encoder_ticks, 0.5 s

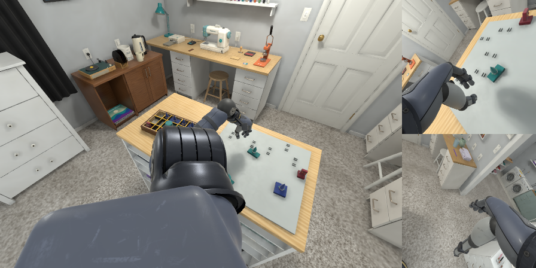R joints 103 39 -74 116 -107 98 -106, 496 -113 1293, 0 0 -100, 100 0 0, 96, tips 15 -12 123, 21 106 124, 4 106 125, -13 107 122, -28 104 102. L joints -16 31 45 105 44 -76 -13, 364 575 965, 0 1 -100, -96 -27 0, 20, tips 15 -29 124, 24 -64 125, 6 -64 125, -10 -41 66, -21 -39 59. Torso joints 829. Base. Head 79 46. Camera 65 79 1541, 13 68 -72, 98 -19 0
3220,2493,1201,3373,835,3163,838,96,15,-12,123,21,106,124,4,106,125,-13,107,122,-28,104,102,1866,2402,2562,3247,2547,1188,1903,20,15,-29,124,24,-64,125,6,-64,125,-10,-41,66,-21,-39,59,829,0,0,2048,2949,2573

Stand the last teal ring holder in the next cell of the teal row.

3220,2494,1202,3375,836,3164,839,96,15,-12,123,21,106,124,4,106,125,-13,107,122,-28,104,102,1946,2429,2420,3192,2580,1219,1832,20,15,-30,124,24,-64,125,6,-64,125,-10,-41,66,-21,-39,59,829,0,0,2048,2948,2573
